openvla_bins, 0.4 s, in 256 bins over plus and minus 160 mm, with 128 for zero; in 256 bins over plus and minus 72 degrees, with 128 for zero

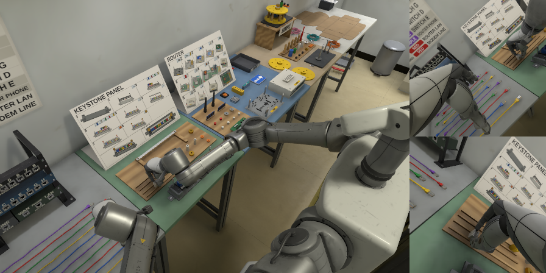R -204 186 1150, -4 70 71, -78 -46 42, 11, tips 15 31 134, 16 70 136, 7 47 80, -11 44 71. L -271 272 848, -4 71 71, 62 57 -54, 104, tips 9 10 133, 25 -112 135, 6 -113 135, -11 -113 131. Base. Camera 995, 5 -71 -71

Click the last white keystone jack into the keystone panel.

128 130 130 128 128 128 0 128 132 127 129 121 127 128 128 128 128 128 128 128 128 128 128 128 128 255 128 128 128 128 128 128 128 128 128 128 128 128 128 128 128
